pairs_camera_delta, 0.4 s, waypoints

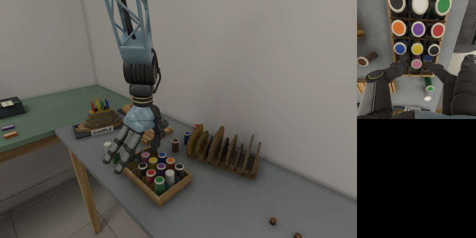R -113 112 645, -4 90 43, -70 29 -65, 46, tips 0 -36 176, 30 119 162, 0 33 178, -30 123 159. Base. Camera 477, 2 -89 -45

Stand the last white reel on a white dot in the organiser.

position x=-55 y=-37 z=+13 rotation rx=-2.4 ry=+10.3 rz=+3.0 grip=+1 thumb thumb_x=+0 thumb_y=-1 thumb_z=+0 index index_x=+0 index_y=+6 index_z=-6 middle middle_x=+0 middle_y=+0 middle_z=+0 ring ring_x=+0 ring_y=+3 ring_z=-3 | base forward=+0 left=+0 turn_left=+0.0
